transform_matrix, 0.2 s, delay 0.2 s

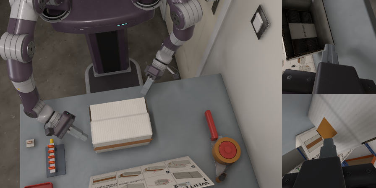R 548 -150 110, 52 73 -45, -56 69 47, 0. L 373 129 70, 59 -58 -57, -40 40 -82, 0. Base. Camera 895 4 1205, -41 9 -91, 18 98 1
right matrix: -0.647 -0.557 0.521 0.548 -0.006 0.687 0.727 -0.150 -0.762 0.467 -0.448 0.110; gripper: 0.000
left matrix: -0.702 -0.401 0.588 0.373 -0.712 0.399 -0.578 0.129 -0.003 -0.825 -0.566 0.070; gripper: 0.000
base: 0.000 0.000 0.000

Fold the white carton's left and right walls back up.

right matrix: -0.587 -0.565 0.579 0.551 0.013 0.709 0.705 -0.149 -0.809 0.422 -0.409 0.069
left matrix: -0.810 -0.050 0.585 0.432 -0.498 0.587 -0.639 0.170 -0.311 -0.808 -0.501 0.078
